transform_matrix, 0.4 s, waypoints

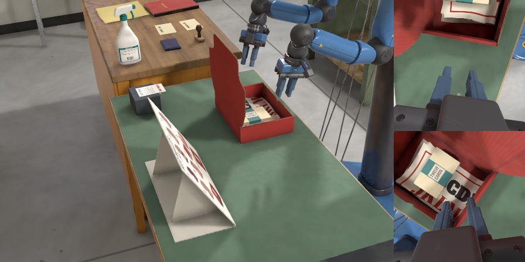R 496 -111 197, 34 24 -91, 71 -70 8, 26. L 481 191 215, 19 -13 -97, -98 3 -20, 27. Base. Camera 1164 1593 1094, -21 -81 -55, -96 29 -6
right matrix: 0.623 0.706 0.337 0.496 0.669 -0.704 0.239 -0.111 0.406 0.076 -0.911 0.197; gripper: 0.026
left matrix: -0.051 -0.980 0.190 0.481 -0.992 0.027 -0.127 0.191 0.119 -0.195 -0.974 0.215; gripper: 0.027
base: 0.000 0.000 0.000

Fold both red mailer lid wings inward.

right matrix: 0.302 0.941 0.152 0.570 0.898 -0.334 0.285 -0.183 0.319 0.050 -0.946 0.226
left matrix: -0.022 -0.996 0.082 0.562 -0.980 0.006 -0.199 0.212 0.198 -0.085 -0.976 0.235
base: 0.000 -0.001 -0.001
